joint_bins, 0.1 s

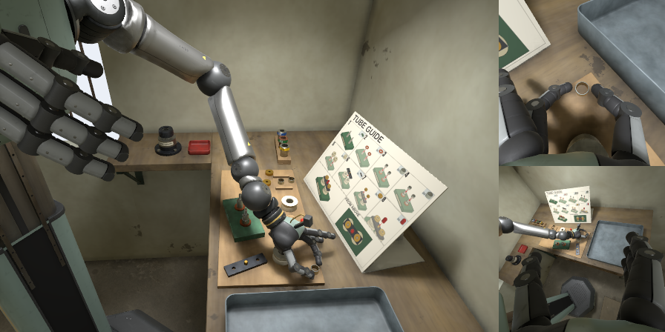R joints 95 58 -55 137 -64 11 -138, 439 -47 572, 35 71 -61, 82 -55 -17, 126, tips 0 -75 145, 23 74 147, 0 74 147, -23 74 147. L joints 27 54 -74 88 10 -29 161, 602 326 28, 77 -4 -64, -8 -100 -3, 29, tips 0 24 145, 23 -102 129, 0 -23 146, -23 -102 129. Torso joints 924. Base. Camera 707 -227 695, -40 73 -56, 87 49 3

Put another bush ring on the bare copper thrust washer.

128 128 128 128 128 128 128 255 128 128 128 128 128 128 128 128 128 128 128 128 128 128 128 128 128 128 128 40 128 127 128 128 128 128 128 130 128 128 128 128 128 128 128 128
